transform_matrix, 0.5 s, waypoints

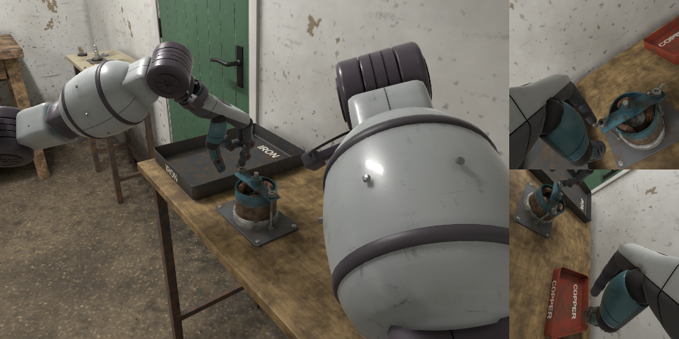R 683 -229 208, 41 -28 -87, 55 83 0, 10, tips 21 36 153, 23 79 155, 9 55 93. L 643 153 121, 0 -1 -100, -100 6 0, 19, tips 21 -31 153, 23 -85 155, 9 -55 93. Camera 194 -507 532, 54 69 -48, 79 -61 1
right matrix: -0.725 0.554 0.409 0.683 0.480 0.832 -0.277 -0.229 -0.495 -0.005 -0.869 0.208; gripper: 0.010; thumb: 0.021 0.036 0.153; index: 0.023 0.079 0.155; middle: 0.009 0.055 0.093
left matrix: -0.061 -0.998 0.003 0.643 -0.998 0.061 -0.009 0.153 0.008 -0.004 -1.000 0.121; gripper: 0.019; thumb: 0.021 -0.031 0.153; index: 0.023 -0.085 0.155; middle: 0.009 -0.055 0.093

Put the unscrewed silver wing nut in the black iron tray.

right matrix: -0.724 0.555 0.410 0.682 0.480 0.832 -0.278 -0.229 -0.495 -0.005 -0.869 0.209; gripper: 0.011; thumb: 0.022 0.037 0.153; index: 0.023 0.080 0.155; middle: 0.009 0.054 0.094
left matrix: -0.059 -0.998 0.007 0.658 -0.998 0.059 -0.009 0.138 0.009 -0.007 -1.000 0.113; gripper: 0.010; thumb: 0.021 -0.038 0.153; index: 0.024 -0.077 0.154; middle: 0.009 -0.055 0.092
